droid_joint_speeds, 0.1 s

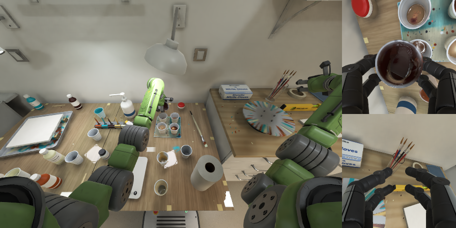R joints 50 36 63 23 46 -78 56, 625 -702 421, 79 -36 -50, -10 -88 47, 22, tips 18 -19 146, 18 19 146, -18 19 146, -18 -19 146. L joints -11 36 40 29 34 -105 32, 722 63 155, 31 -7 -95, -93 21 -31, 46, tips 18 31 146, 18 -31 147, -18 -28 146, -18 28 147. Torso joints 660. Base. Head 0 48. Camera 113 -3 755, 67 0 -75, 0 -100 0

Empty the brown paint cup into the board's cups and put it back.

[0.01, 0.02, -0.02, -0.01, 0.01, 0.01, -0.01, 0.83, 0.000, 0.000, 0.000, 0.000, 0.000, 0.000, 0.000, 0.000, 0.000, 0.000, 0.000, 0.000, 0.01, -0.32, 0.12, 0.29, -0.44, 0.05, -0.16, 0.75, 0.000, 0.000, 0.000, 0.000, 0.000, 0.000, 0.000, 0.000, 0.000, 0.000, 0.000, 0.000, 0.000, 0.000, 0.000, 0.00, 0.00, 0.00]
